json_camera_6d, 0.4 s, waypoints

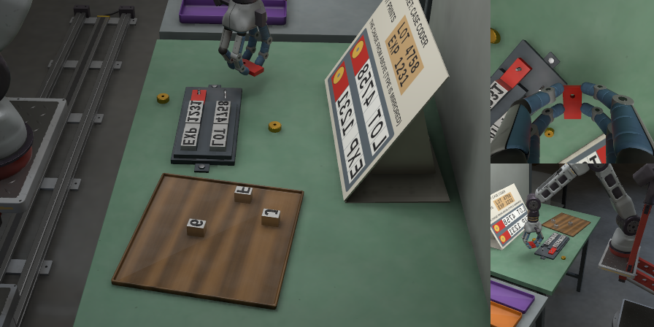R 1 -217 1702, 1 79 61, 68 -45 58, 25, tips 18 -20 146, 18 21 146, -18 20 146, -18 -20 146. Camera 927, -1 -80 -60
{"arm": {"position": [0.001, -0.217, 1.702], "rotation": [-0.732, -0.407, 0.546, 0.681, -0.450, 0.578], "gripper": 0.025, "thumb": [0.018, -0.020, 0.146], "index": [0.018, 0.021, 0.146], "middle": [-0.018, 0.020, 0.146], "ring": [-0.018, -0.020, 0.146]}}

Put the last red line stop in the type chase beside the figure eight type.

{"arm": {"position": [-0.034, -0.190, 1.672], "rotation": [-0.059, -0.599, 0.798, 0.998, -0.042, 0.042], "gripper": 0.010, "thumb": [0.018, -0.006, 0.141], "index": [0.018, 0.002, 0.139], "middle": [-0.018, 0.002, 0.139], "ring": [-0.018, -0.003, 0.139]}}
